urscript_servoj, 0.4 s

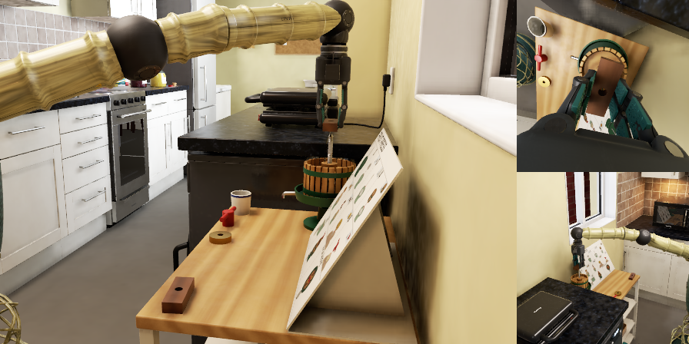R joints 112 -12 65 28 -55 -97 -42, 942 173 270, 0 0 -100, 98 -19 0, 33. Torso joints 422. Camera 759 -982 400, 1 98 -22, 100 0 1
servoj([1.9571, -0.2020, 1.1415, 0.4826, -0.9607, -1.6872, -0.7407])
rq_move(179)
set_torso([0.422])

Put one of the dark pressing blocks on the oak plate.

servoj([1.9529, -0.1906, 1.1355, 0.5126, -0.9586, -1.6672, -0.7200])
rq_move(199)
